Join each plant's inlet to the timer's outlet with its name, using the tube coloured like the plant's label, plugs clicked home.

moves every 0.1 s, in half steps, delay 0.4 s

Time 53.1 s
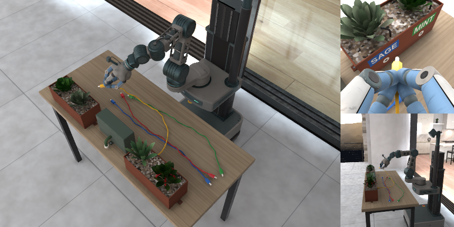C551 R421810548428569492540551576000t500493659i511500660m500512658r487500658e517761601

R577516434499474502500e503510514
R575526435499474502500e500510508
R572538438499474502500
R567552443499474502500
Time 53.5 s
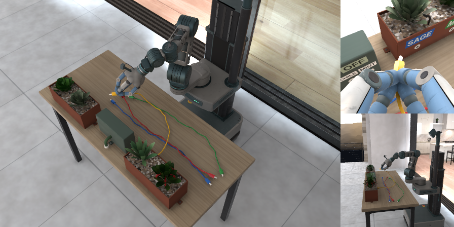C551 R438811533429566477523553582000t500493659i511500660m500512658r487500658e520763605

R560558449499474502500e485500497
R542550461498480500500e448490496
R525534476500488500500e426484491
R514526482500492500500e433482487
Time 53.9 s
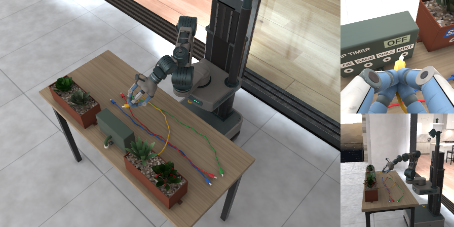C551 R453818519433564463506554584000t500493659i511500660m500512658r487500658e520765606

R516524482498492500500e457484483
R516524482498490500500e473486482
R514528480500490500500e484488475
R508540463500492500500e498484447
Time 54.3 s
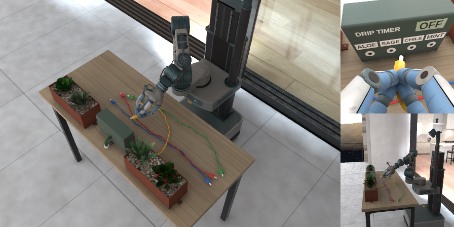C551 R460827512437563456496554584000t500493659i511500660m500512658r487500658e507762604

R501552444500494500500e512486421
R490542447e510494428
R481522463498498500500
R484506483
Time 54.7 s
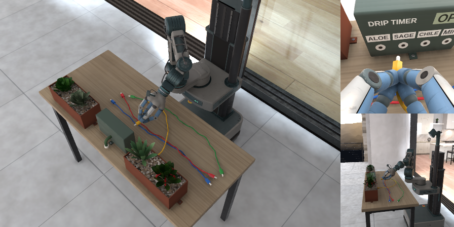C551 R463834507439563452490555583000t500493659i511500660m500512658r487500658e504759597

R494502493
hold
hold
hold
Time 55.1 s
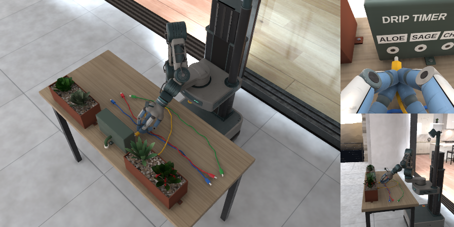C551 R460840498440563450489555583000t500493659i511500660m500512658r487500658e505758585

hold
hold
hold
hold
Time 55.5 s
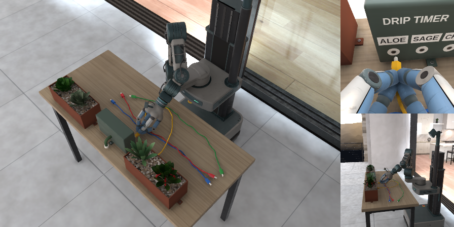C551 R460840498440562450489555583000t500493659i511500660m500512658r487500658e505758585

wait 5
R498500499497494505500
R498500499492490508500
R498500500493492506500
hold
hold
hold
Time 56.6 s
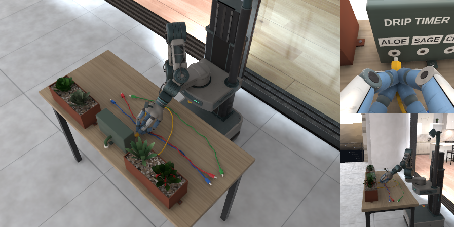C551 R460840498440559446484557581000t500493659i511500660m500512658r487500658e505758586

hold
hold
hold
R498500500
hold
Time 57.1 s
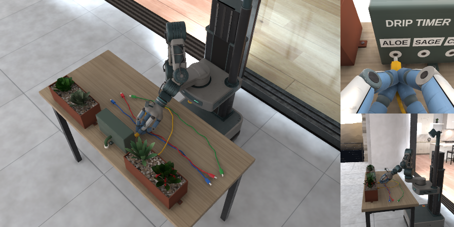C551 R460840498440558445482558580000t500493659i511500660m500512658r487500658e505758586

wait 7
R500498498499500502500
R497498497499498502500
R495500495499498502500
R493500496
R494500493
R492500494
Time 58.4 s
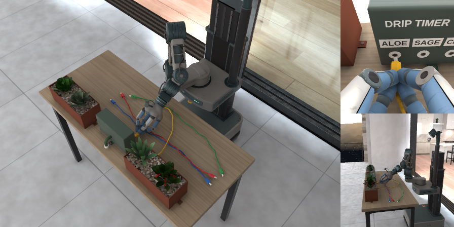C551 R459839497440557444481558579000t500493659i511500660m500512658r487500658e505758586

R492500494e491502496
R492500492
R488498491t500511494i485500492m500488494r512500494
R489498488t500510495i486500493m500489495r510500495
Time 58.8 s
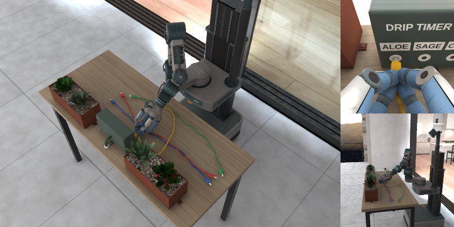C551 R458840496440556444480558579000t500493659i511500660m500512658r487500658e505758585

R487498489i487500493m500490495
R487498487
R485496487
R485496487
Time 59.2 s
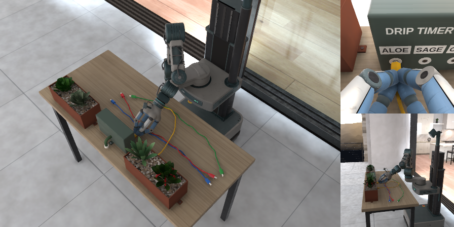C551 R457839495440557444480558579000t500493659i511500660m500512658r487500658e503759584

R484496485
R482498484
R480496484
R498502499500500500500
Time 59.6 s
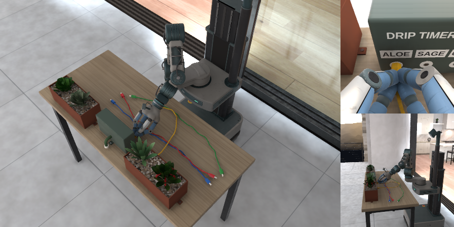C551 R456839494440557444481557580000t500493660i511500660m500512658r486500658e503759583

R498502500
hold
hold
hold
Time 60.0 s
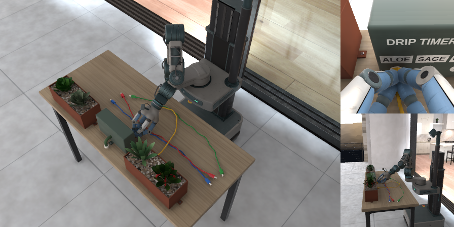C551 R455839493441558444481557580000t500493660i511500660m500512658r487500658e503759583

hold
R499502502499500502500
R501502504
R501502504
Rt500511494i485500492m500490494r511500494
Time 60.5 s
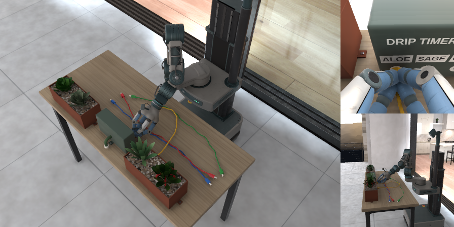C551 R455839493440558444481558579000t500493660i511500660m500511658r487500658e503759583

Rt500512494i484500492m500489494r512500494
Rt500513493i483500490m500487493r514500493
Ri482500490
hold
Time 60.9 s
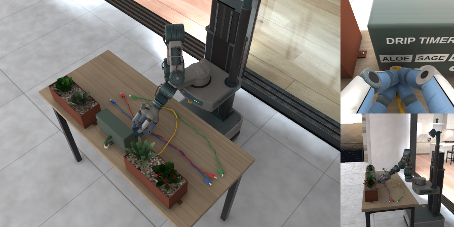C551 R455839493440556443480558579000t500493659i511500660m500510658r487500658e503759583

Rm500487493
Ri482500490
hold
hold
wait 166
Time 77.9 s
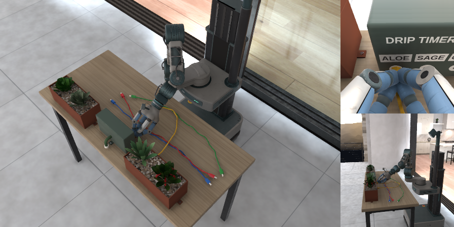C551 R455839493440556443480558579000t500493659i511500660m500510658r487500658e503759583

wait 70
Rt500512493i483500491m500488493r513500493
Rt500503496i492500494m500496496r506500496
Rt500490498i506500497m500507499r494500499
Rt500484499i513500498m500514500r488500500
Ri512500499r487500500
Rt500491500
R500500500r496500500
Rr499500500
Rr501500500
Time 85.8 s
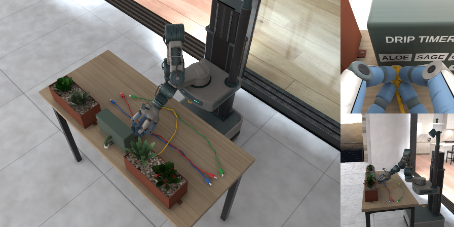C551 R455839493440557444480558579023t500479658i521500657m500521657r478500657e503759583

hold
R501496504
R507482511
R510468524501502498500
R508462541508502490500
R499464558514504482500
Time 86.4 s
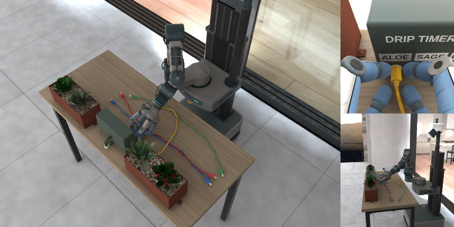C551 R455839494440557443480558579030t500475658i525500657m500525657r475500657e503759584

R492470563519508477500
R489480564521512476500
R483488566519518477500
R479492569516526480500
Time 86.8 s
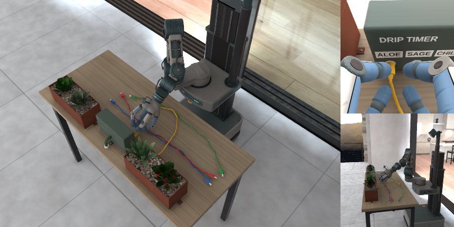C551 R457832502443563448485555582030t500475658i525500657m500525657r475500657e502758597

R478496565512532483500
R476500557509536488500
R473502552504538493500
R474506545501538498500
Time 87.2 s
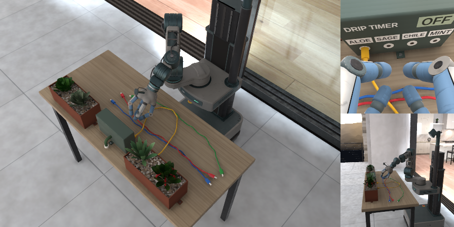C551 R454829517449578464505545589030t500475658i525500657m500525657r475500657e502759605

R474508539502538500500
R475508533500538502500
R474510531501536504500
R474510529501536506500
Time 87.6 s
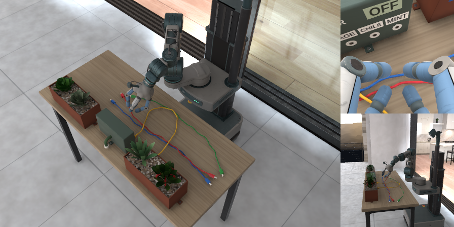C551 R448829529447582481532540586030t500475658i525500657m500525657r475500657e502759605

R476510520499534506500e522500454
R479510515500530508500e546500444
R483508514502528508500e560500434
R483508514502528508500e562500424
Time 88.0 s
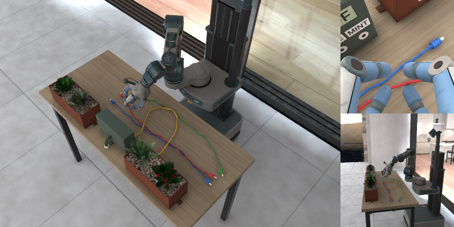C551 R442831536442581496553541574030t500475658i525500657m500525657r475500657e503758598

R482508512502528510500e560498414
R482508512502528510500e552498406
R480510513502528510500e541502404
R477512518504522507500e523504423
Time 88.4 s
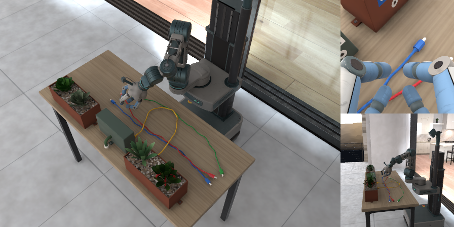C551 R438833540439579510566544561030t500475658i525500657m500525657r475500657e514758585

R472514519503516505500e502506448
R477510516501508504500e494504473
R489506507
R498500500
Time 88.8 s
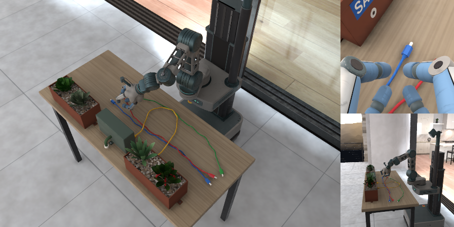C551 R434836543438575524574547548030t500475658i525500657m500525657r475500657e522758566

hold
hold
hold
R494504501
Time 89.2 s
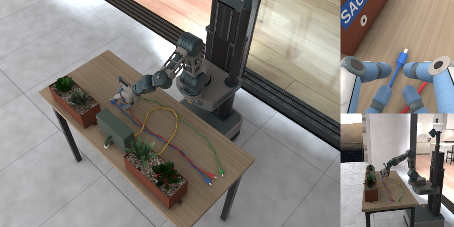C551 R430837545438574526575548546030t500475658i525500657m500525657r475500657e521759563

R484508504500500502500
R477514507
R472520511e484506485
R472524511e483508481
R475526508e483508481
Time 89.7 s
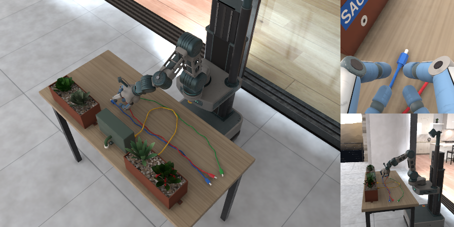C551 R429838546437573526575548546030t500475658i525500657m500525657r475500657e520759562

R483524506e488508484
R493520504498502500500e495506489
R503510503
R505504505500500502500t500505500i495500500m500495500r505500500
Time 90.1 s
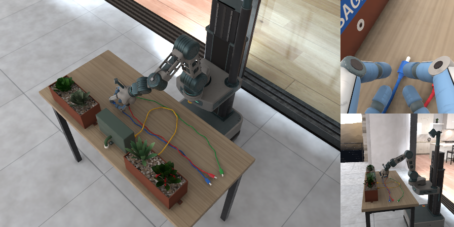C551 R423843548437573526575548546030t500475658i525500657m500525657r475500657e516760559

R505502503
R502506501t500505500i495500500m500495500r505500500
R500506502t500505500i495500500m500495500r505500500
R498506500t500505500i495500500m500495500r505500500
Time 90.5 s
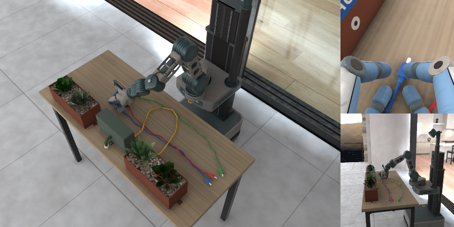C551 R423846549437573526575549545028t500476658i524500657m500524657r476500657e516761558

Rt500505500i495500500m500495500r505500500
Rt500505500i495500500m500495500r505500500
Rt500505500i495500500m500495500r505500500
Rt500506500i495500500m500494500r506500500
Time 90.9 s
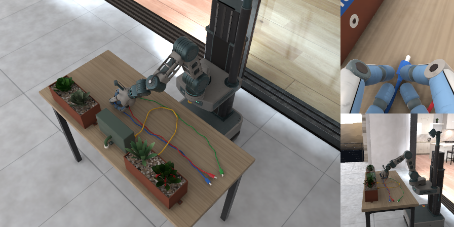C551 R423847549437573527575549545015t500483658i517500658m500517657r482500657e515761557

Rt500506500i495500500m500493499r507500499
Rt500506500i494500500m500492499r508500499
R500496500t500508499i493500499m500491498r504500498
R500490500t500508498i491500498m500496498r503500498
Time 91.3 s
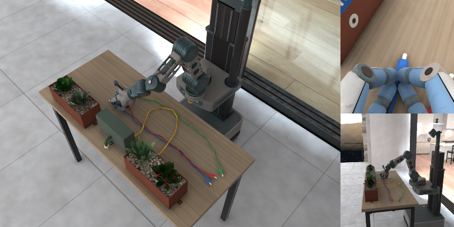C551 R423847549437573527575549545006t500489658i512500658m500514659r485500659e515761557

R500478500t500506497m500493497r506500497
R500470502t500509495i489500494m500487494r512500495
R500462500t500512493i484500491m500482491r517500492
R500458500t500514492i482500489m500480489r519500490e518498506
